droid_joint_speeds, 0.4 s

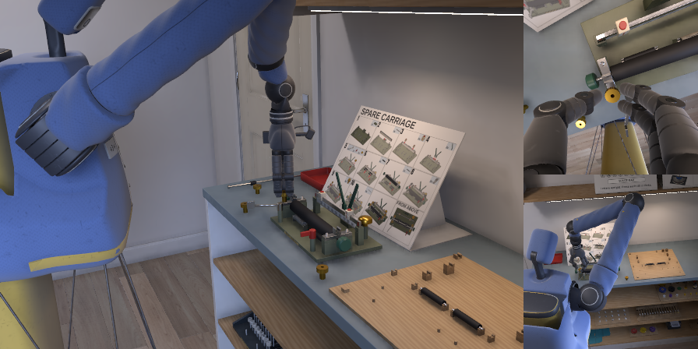R joints 128 20 -119 125 -58 20 -67, 584 -14 99, 0 1 -100, -20 -98 -1, 25, tips 0 -24 177, 15 23 178, -15 23 178. Torso joints 588. Base. Camera 323 -1454 597, 13 94 -30, 99 -15 -5

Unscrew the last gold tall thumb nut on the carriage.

[-0.09, 0.04, 0.11, -0.02, -0.13, -0.02, 1.82, 0.84, 0.000, 0.000, 0.000, 0.000, 0.000, 0.000, 0.000, 0.000, 0.000, 0.001, 0.000, 0.000, 0.000]
